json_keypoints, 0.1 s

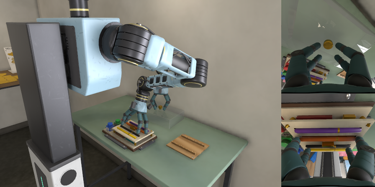R 273 -15 59, -41 1 -91, -2 -100 0, 112, tips 19 -75 126, 19 74 127, -19 58 133, -19 -58 133. L 516 12 79, -8 -5 -100, 54 -84 0, 36, tips 19 26 131, 19 -26 131, -19 -25 131, -19 25 131. Base. Camera -318 -652 557, 67 66 -35, 70 -71 0
{"right": {"points": [322.4, -16.8, 168.7, 275.0, 50.4, 59.3, 272.0, -81.3, 59.0], "thumb": [18.5, -74.5, 126.4], "index": [18.6, 73.7, 127.2], "middle": [-18.6, 57.7, 132.9], "ring": [-18.6, -57.9, 132.6]}, "left": {"points": [526.1, 18.5, 198.9, 531.4, -10.9, 79.4, 501.3, 35.7, 79.5], "thumb": [18.6, 25.6, 130.9], "index": [18.6, -26.1, 131.2], "middle": [-18.6, -25.1, 130.9], "ring": [-18.6, 25.4, 131.1]}, "base": [0.0, 0.0, 0.000]}

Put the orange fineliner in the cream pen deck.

{"right": {"points": [322.4, -16.8, 168.7, 275.0, 50.5, 59.3, 272.0, -81.2, 58.9], "thumb": [18.5, -71.6, 127.8], "index": [18.6, 66.7, 130.2], "middle": [-18.6, 69.6, 128.8], "ring": [-18.6, -69.8, 128.5]}, "left": {"points": [526.3, 18.6, 198.8, 531.6, -10.9, 79.4, 501.4, 35.8, 79.4], "thumb": [18.6, 25.7, 130.9], "index": [18.6, -25.8, 131.1], "middle": [-18.6, -25.2, 130.9], "ring": [-18.6, 25.1, 131.0]}}
